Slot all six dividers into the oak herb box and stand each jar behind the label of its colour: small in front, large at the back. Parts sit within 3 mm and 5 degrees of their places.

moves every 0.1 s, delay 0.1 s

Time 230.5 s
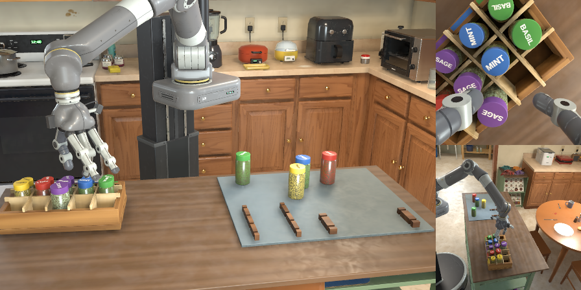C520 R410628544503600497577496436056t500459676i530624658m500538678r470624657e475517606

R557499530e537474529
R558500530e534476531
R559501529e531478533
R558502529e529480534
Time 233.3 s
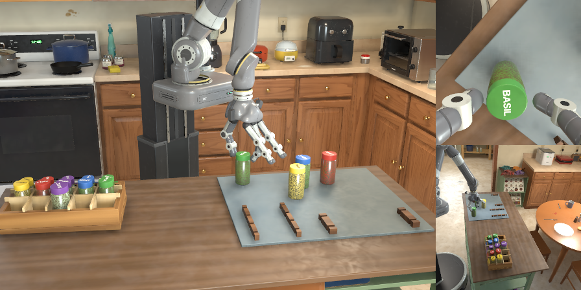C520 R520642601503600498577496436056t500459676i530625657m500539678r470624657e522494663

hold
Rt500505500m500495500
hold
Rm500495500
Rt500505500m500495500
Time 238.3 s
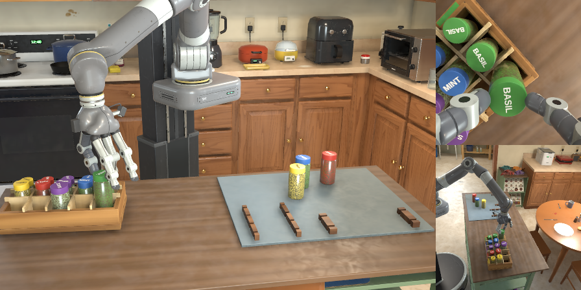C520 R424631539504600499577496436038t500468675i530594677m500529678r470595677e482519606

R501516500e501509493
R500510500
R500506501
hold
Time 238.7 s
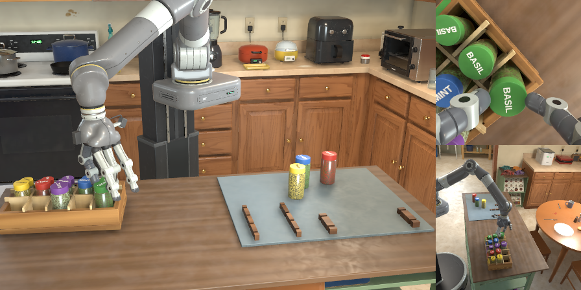C520 R424638539504600499577496436038t500468675i530594677m500529678r470595677e482523603

hold
R501501500
hold
Rt500512497m500482495
Rt500504499m500494499
Rt500499500m500501500
Rt500498500m500502500
Rt500497500m500503500
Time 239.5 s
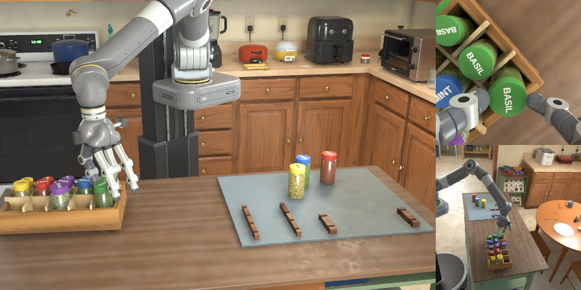C520 R424638539504600498577496436041t500466675i530594677m500531678r470595677e482523603

Rt500496500m500504500
Rt500493500i500515492m500507500r500515492
Ri500522487r500518490
Rt500496500i500523486r500518489
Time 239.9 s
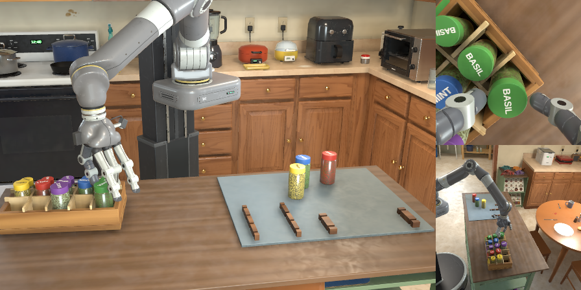C520 R424638539504600499577496436051t500462675i530601673m500536678r470602673e482523603

Ri500516489m500501500r500514490
Ri500510492r500513490
hold
R500498500i500503497r500506495
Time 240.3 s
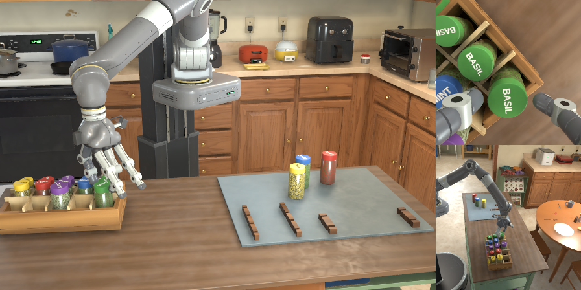C520 R424638539504600499577496436056t500459675i530622660m500538678r470621660e482523603

R500491500i500504496
R501483501
R510479503
R522479506i500505496
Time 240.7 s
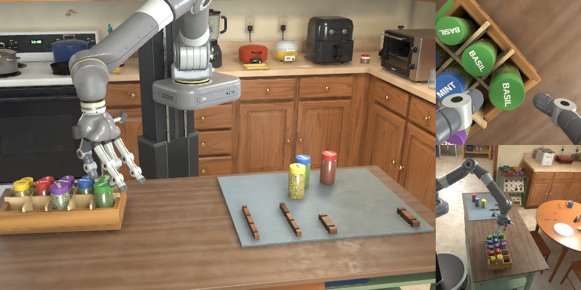C520 R424633540504600498577496436056t500459675i530621660m500538678r470624657e482521604

R538483510
R551488514i500503497e533481522
R559493516e537483525
R562496516e535484527
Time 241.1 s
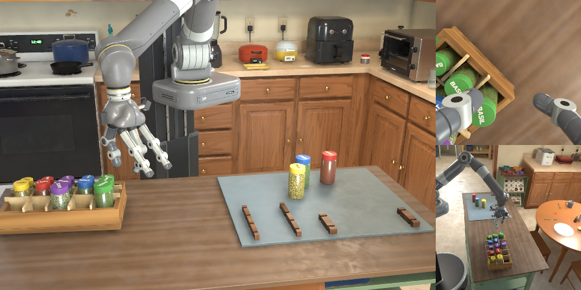C520 R443626544504600498577496436056t500459675i530625656m500538678r470624657e492512613

R563498517e533486528
R563500517e531488528
R563502517e529491527
R562502516e527492527
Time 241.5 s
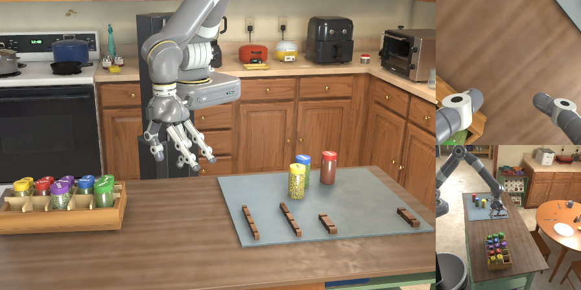C520 R471626552503600498577496436056t500459675i530625656m500538678r470624657e507505626

R562502517e526494527
R563501517500500500500e525496528
R563501517e524498527
R562502516e522500525
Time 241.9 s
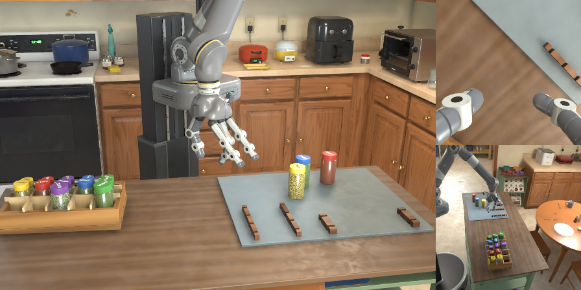C520 R499626560503600498577496436056t500459675i530625656m500538678r470624657e519502639

R562503516e522501524
R563502517e522503524
R563503517e522505523
R561504517e521508521
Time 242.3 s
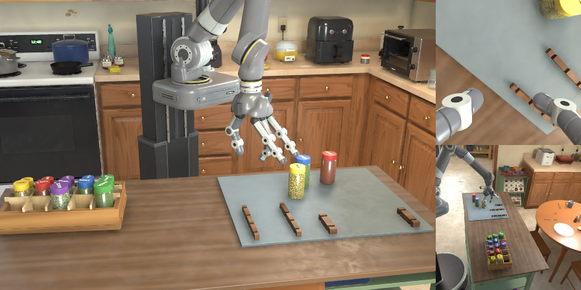C520 R527627568503600498577496436056t500459675i530625656m500538678r470624657e530503650

R559505515e520509520
R554506514499500499500e519510517
R542507511
R529507508
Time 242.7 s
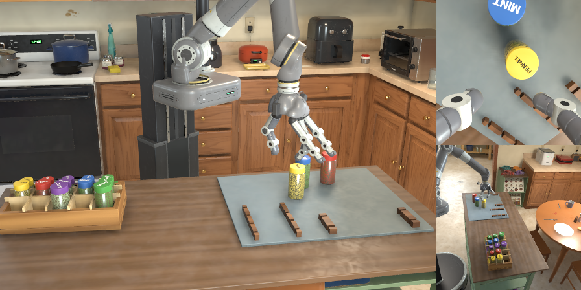C520 R552630575503600497577496436056t500459675i530625656m500538678r470624657e539508659

R517506504
R508506502
R503504501
hold
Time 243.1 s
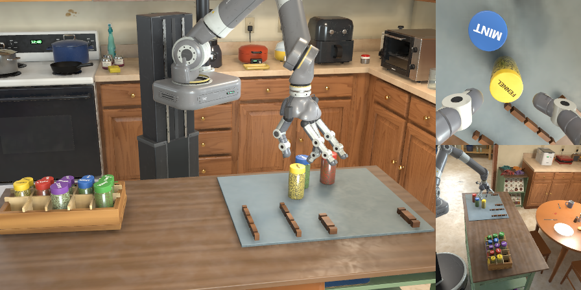C520 R559633577503600497577496436056t500459675i530625656m500538678r470624657e543510661

hold
hold
R499510500
R499520500
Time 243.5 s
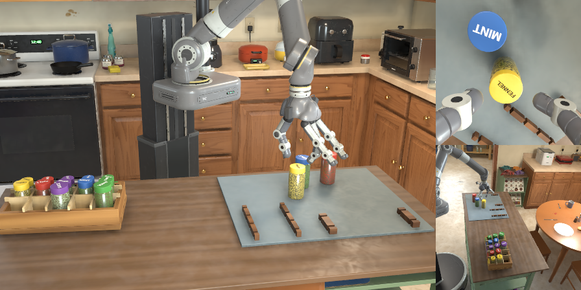C520 R559633576504600497577495436056t500459675i530625656m500538678r470625657e543510661

R499521499
R500516500
R500508500
hold
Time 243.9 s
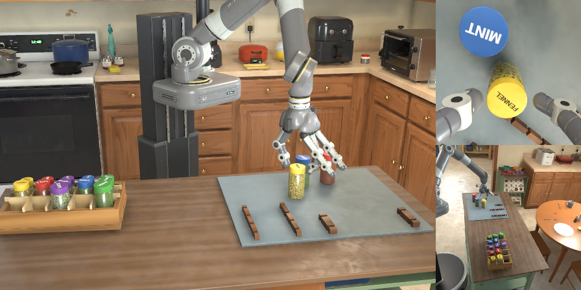C520 R559641576503600497577496436056t500459675i530625656m500538678r470625657e545514658

R500500500
hold
Rt500503500m500496500
Rt500504500m500495500
Rm500495500
Rt500504500m500495500
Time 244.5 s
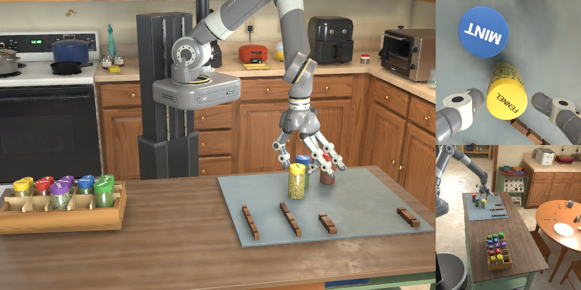C520 R559642576504600497577495436052t500461675i530625656m500536678r470625657e545514658

Rt500504500m500495500
Rt500504500m500495500
Rt500504500m500495500
Rt500501500i500499501m500497499
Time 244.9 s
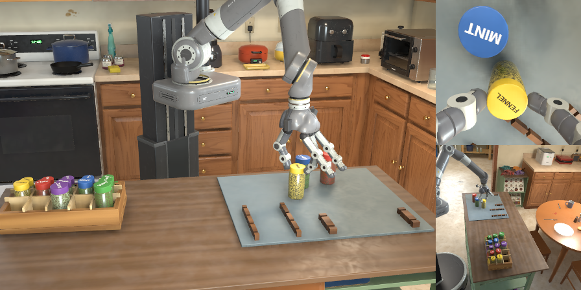C520 R559642576504600497577495436042t500465676i530625656m500530678r470625657e545514658

Rt500507498i500495505m500488496r500497502
Rt500513496i500493506m500480493r500493506
R500498500t500515496i500493506m500477492r500492506
R500490500t500515496i500492506r500492506e500498505
R499481500t500515496i500492506r500492506
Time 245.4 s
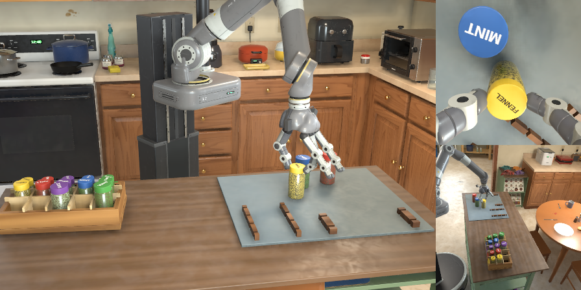C520 R559641576504600497577495436039t500466675i530618662m500528677r470617663e545514658

R494473499i500492506r500492505
R486468497i500492505r500492505
R468469493i500492505r500492505
R452473490i500492505r500492505
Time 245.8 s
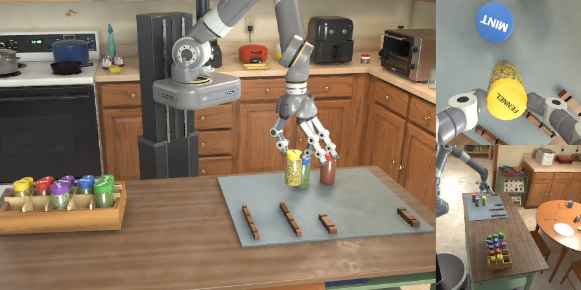C520 R554629575504600497577495436039t500466675i530608669m500528677r470608669e541509661

R442479487i500492504r500492505e476483491
R439484486i500494503r500492504e478487488
R437488487e476489485
R436490487i500495502e476491483
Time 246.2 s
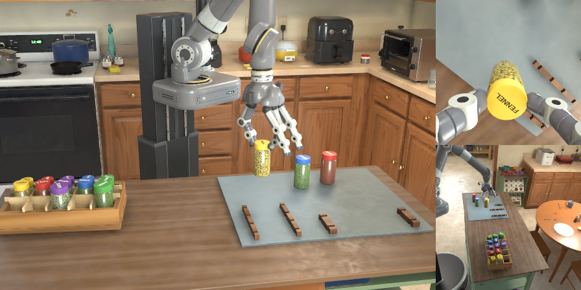C520 R528620570504600497577495436039t500466675i530600674m500528677r470598675e529500657

R436492486r500497501e477494481
R437493486e478496480
R437493486e479498479
R436493487e479500478
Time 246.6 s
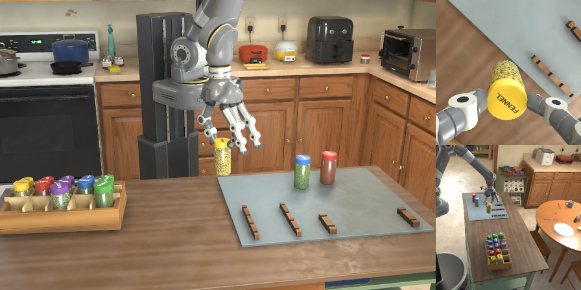C520 R500617563504600497577495436039t500466675i530595676m500528677r470595676e519497649

R436493487e478501477
R436493486e477503476
R436493486e477505475
R436493486e476507474
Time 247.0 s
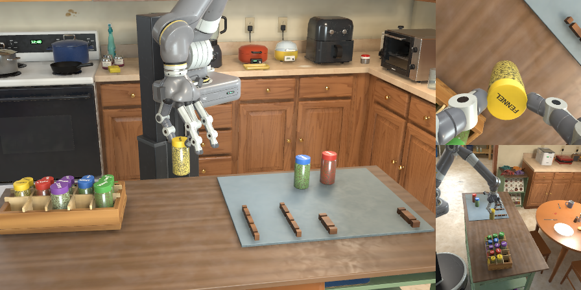C520 R471614557504600497577495436039t500466675i530595676m500528677r470594676e508497638

R437493487e474508474
R437493487e472510474
R436493486e470513474
R436494486e468515474
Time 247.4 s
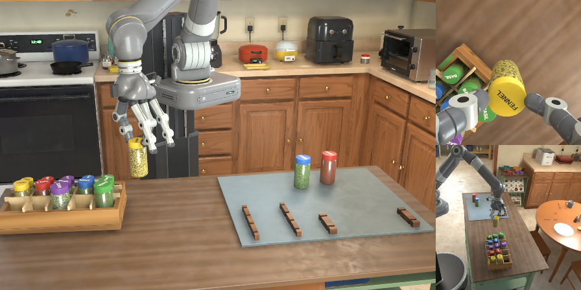C520 R442611551504600497577495436038t500466675i530595676m500528677r470594676e496501626

R436493487e465516475
R436492487e462517477
R436493487e459520478
R436494486e456523480
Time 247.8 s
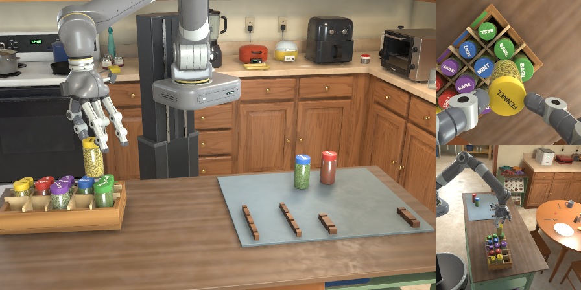C520 R414608544504600498577495436038t500467675i530595676m500528677r470594676e480509614

R436495486e453526482
R437496487e450530484
R440499488
R445502489
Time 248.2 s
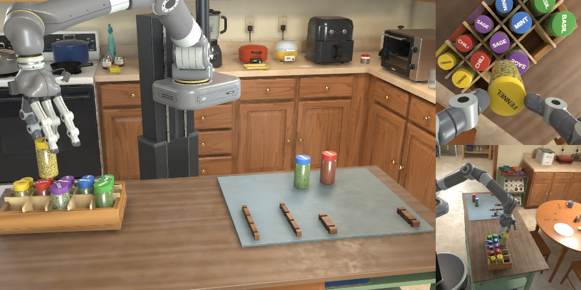C520 R386606538504600498577496436038t500467675i530595676m500528677r470594676e459522605

R457505491
R469507493
R483508495
R493507497
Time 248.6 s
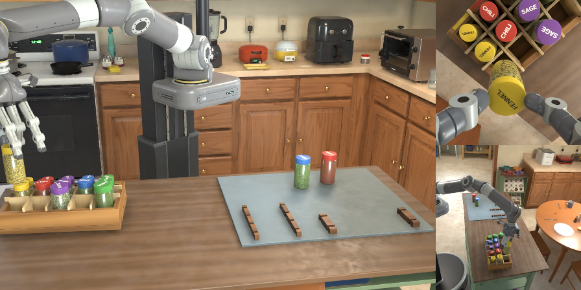C520 R368609535504600498577496436038t500467675i530595676m500528677r470594676e439536603

R499504498
hold
hold
hold
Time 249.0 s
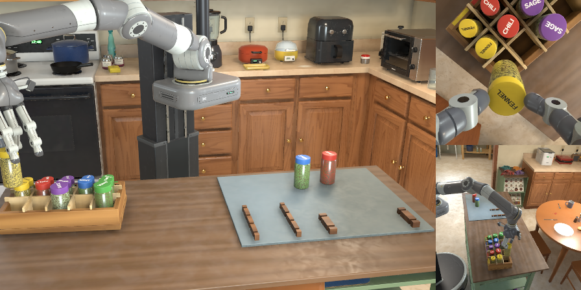C520 R367611534504600497577495436038t500467675i530595676m500528677r470594676e437538603

R500505500
R500511500
R501518500
R501522500
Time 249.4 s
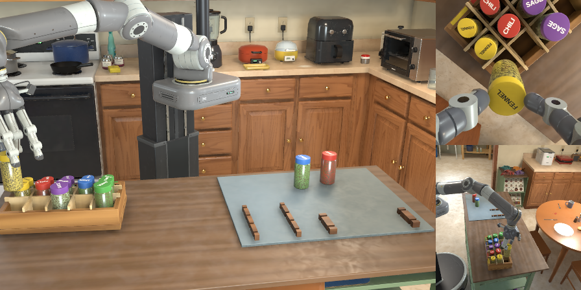C520 R367614534504600497577495436038t500467675i530595676m500528677r470594676e437539603

R501521500
R500518500
R500517500500499500500
R500517500e501510495
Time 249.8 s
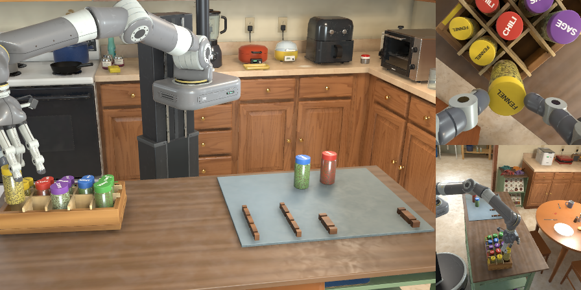C520 R367624534504600497577495436038t500467675i530595676m500528677r470594676e437541601

R500521500500500500500
R501524500
R500521501
R500515501
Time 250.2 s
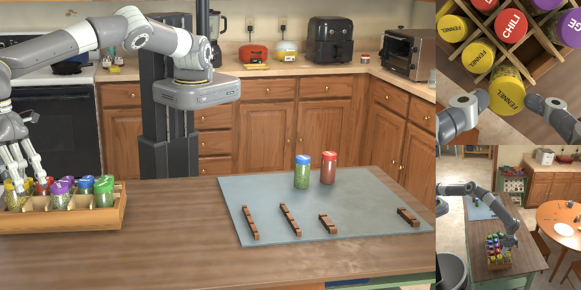C520 R367634534504600498577495436038t500467675i530595676m500528677r470594676e437546599

R500510501
R500506500
hold
R500501500
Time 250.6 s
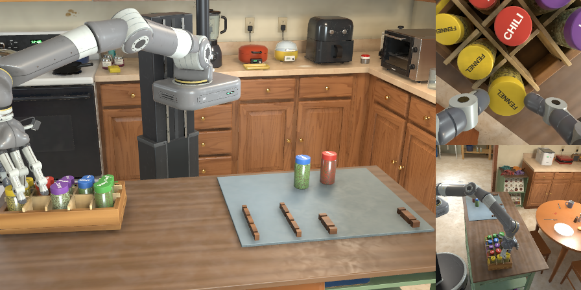C520 R367637534504600497577495436038t500467675i530595676m500528677r470594676e437548599

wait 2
Rt500508498m500489497
Rt500501500m500499500
Rt500498500m500501500
Rt500497500m500502500
Rt500496500m500503500
Rt500494500i500508496m500508500r500509496
Rt500494500i500519490r500517491
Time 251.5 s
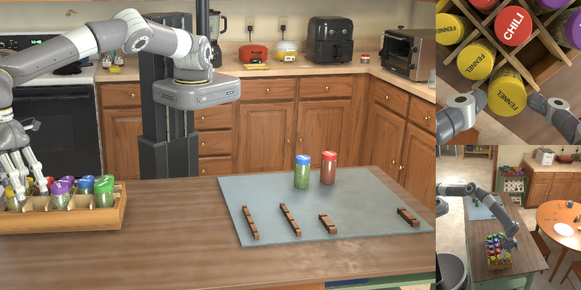C520 R367638534504600497577495436045t500463675i530595676m500532678r470595676e437548599

Rt500497500i500520488r500517491
Ri500516489r500516489
Rt500500501i500510492r500514489
Ri500509493r500511491
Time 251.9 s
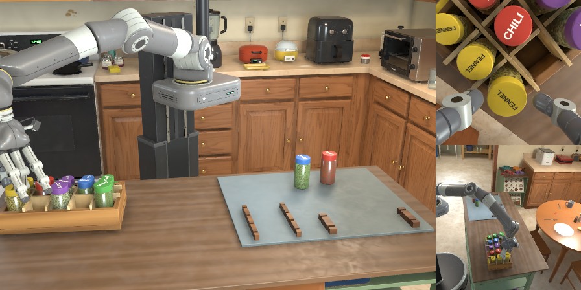C520 R367638534504600497577495436055t500459675i530616664m500538678r470614665e437548599

Ri500506495r500508494
R500494500
R500486500i500501499
R506480502i500503497
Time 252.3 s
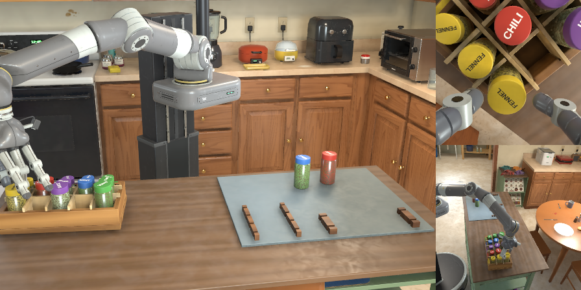C520 R367636534504600497577495436055t500459676i530622660m500538678r470625657e437548599

R517478506
R531480509
R545485513i500504496e544463502
R553490516e550463505
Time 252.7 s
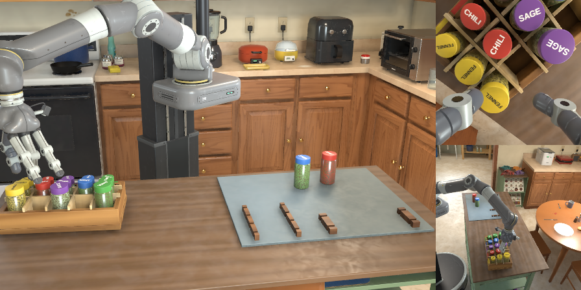C520 R377627537504600497577495436055t500459676i530622660m500538678r470625657e445537600

R560494517e551464510
R563497519e551466514
R565499520e549469517
R566500520e546473520
